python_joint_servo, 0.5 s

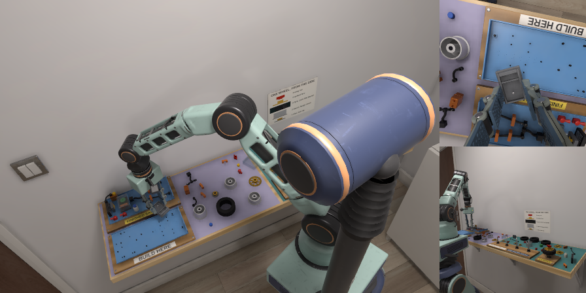R joints -12 40 21 83 -15 61 30, 540 241 99, -1 -1 -100, -10 99 -1, 35. Torso joints 356. Base. Camera -163 458 1005, 57 -43 -70, -68 -72 -11
arm.servo_j([-0.207, 0.700, 0.361, 1.443, -0.268, 1.060, 0.522])
arm.gripper.move(0.035)
torso.move(0.356)
base.move(0.000, 0.000, 0.000)

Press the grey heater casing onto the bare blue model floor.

arm.servo_j([-0.483, 0.879, 0.247, 1.157, -0.209, 1.137, 1.065])
arm.gripper.move(0.023)
